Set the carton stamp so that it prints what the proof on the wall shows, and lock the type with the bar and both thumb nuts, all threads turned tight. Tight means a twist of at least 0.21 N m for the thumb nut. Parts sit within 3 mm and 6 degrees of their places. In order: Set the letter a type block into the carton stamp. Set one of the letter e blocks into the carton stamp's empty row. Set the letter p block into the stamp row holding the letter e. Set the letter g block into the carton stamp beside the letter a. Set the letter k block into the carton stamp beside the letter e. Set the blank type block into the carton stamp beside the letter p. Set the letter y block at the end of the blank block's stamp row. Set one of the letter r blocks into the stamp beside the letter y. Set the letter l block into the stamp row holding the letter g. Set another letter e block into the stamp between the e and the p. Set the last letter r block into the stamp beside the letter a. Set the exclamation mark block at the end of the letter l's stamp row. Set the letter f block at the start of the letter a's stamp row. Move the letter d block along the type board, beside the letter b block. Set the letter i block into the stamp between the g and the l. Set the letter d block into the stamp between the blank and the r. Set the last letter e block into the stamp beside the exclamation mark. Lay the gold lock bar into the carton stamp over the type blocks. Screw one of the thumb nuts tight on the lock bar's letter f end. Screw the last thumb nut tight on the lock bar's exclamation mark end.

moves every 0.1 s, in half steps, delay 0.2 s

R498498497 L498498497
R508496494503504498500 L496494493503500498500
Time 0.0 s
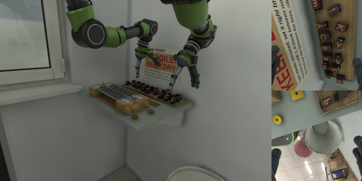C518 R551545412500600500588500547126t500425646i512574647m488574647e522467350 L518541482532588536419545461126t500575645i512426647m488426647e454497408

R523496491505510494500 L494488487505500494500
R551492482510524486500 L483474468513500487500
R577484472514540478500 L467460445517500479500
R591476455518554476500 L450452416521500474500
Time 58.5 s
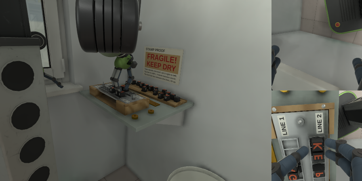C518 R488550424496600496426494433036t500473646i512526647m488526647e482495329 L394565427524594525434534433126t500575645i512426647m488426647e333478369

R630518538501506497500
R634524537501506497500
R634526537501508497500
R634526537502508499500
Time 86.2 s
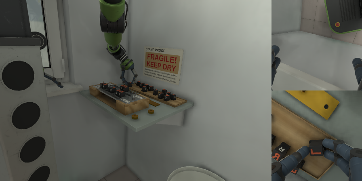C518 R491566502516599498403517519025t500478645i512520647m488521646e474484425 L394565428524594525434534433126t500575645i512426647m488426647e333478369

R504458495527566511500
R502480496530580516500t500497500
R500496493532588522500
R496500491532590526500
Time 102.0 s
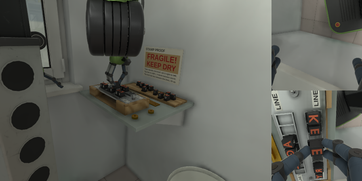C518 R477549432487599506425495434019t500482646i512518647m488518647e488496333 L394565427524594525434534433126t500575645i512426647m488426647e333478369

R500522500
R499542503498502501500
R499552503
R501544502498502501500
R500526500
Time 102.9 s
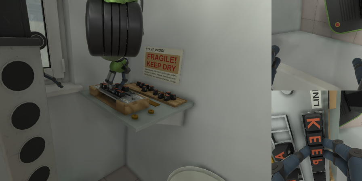C518 R477558433487599505425493435019t500482646i512518647m488518647e487496334 L394565427524594525434534433126t500575645i512426647m488426647e333478369

Rt500503499i500497499m500497499
R500502500t500501500i500499500m500499500
R500500500t500498500i500502500m500502500
R502494499t500497500i500503500m500503500
R502476499t500496500i500504500m500504500
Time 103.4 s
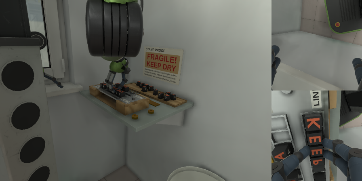C518 R477558433487599506425494435020t500481646i512518647m488518648e488496334 L394565427524594525434534433126t500575645i512426647m488426647e333478369

R502458503t500493500i500508500m500508500
R512446521501500497500t500489499i500511499m500512499
R523448545501500494500m500509499
R537470572503500491500
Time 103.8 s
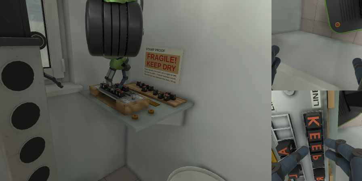C518 R477552433487599506425494435035t500473646i512525647m488526647e487497334 L394565427524594525434534433126t500575645i512426647m488426647e333478369

R547494594504500488500t500498500
R555514605504502485500
R557520609504502485500
R557520609506502484500
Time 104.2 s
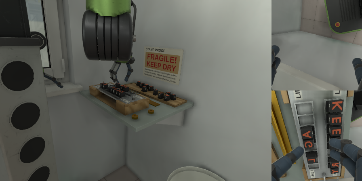C518 R485549448493599508424500435046t500468645i512531646m488531647e483501347 L394565427524594525434534433126t500575645i512426647m488426647e333478369

R557520609506500484500
R556520607506500484500
R556520607506502484500
R556520607506502484500
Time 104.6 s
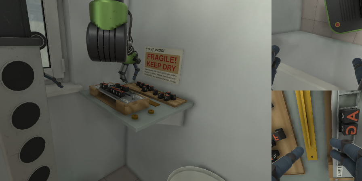C518 R495553467503599510424509435046t500468645i512531646m488531647e481503364 L394565427524594525434534433126t500575645i512426647m488426647e333478369

R556518607506502484500
R555518605504500485500
R554518601505500487500
R545516583507500488500
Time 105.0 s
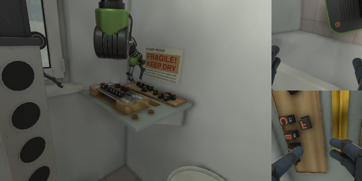C518 R505557487512598513425517436046t500468645i512531646m488531647e481502382 L394565427524594525434534433126t500575645i512426647m488426647e333478369

R533510562506500491500
R519506535
hold
hold
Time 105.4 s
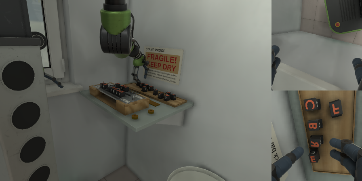C518 R511559499517597515426523437046t500468645i512531646m488531647e482500392 L394565428524594525434534433126t500575645i512426647m488426647e333478369

hold
hold
hold
R501498497
hold
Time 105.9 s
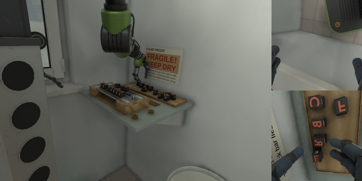C518 R511559500518597516426524437046t500468645i512531646m488531647e483500394 L394565428524594525434534433126t500575645i512426647m488426647e333478369

hold
R501518497t500505500i500495500m500495500
R501536497
R501548497t500505500m500495500
R499548498t500505500i500495500m500495500
R501534497t500505500i500495500m500495500
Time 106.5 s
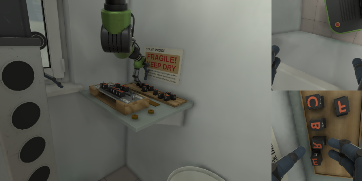C518 R512564500518597516426524437037t500472645i512527646m488527647e483499395 L394565427524594525434534433126t500575645i512426647m488426647e333478369

Rt500505500m500495500
Rt500505500i500495500m500495500
Rt500505500i500496500m500495500
Rt500505500i500496500m500495500
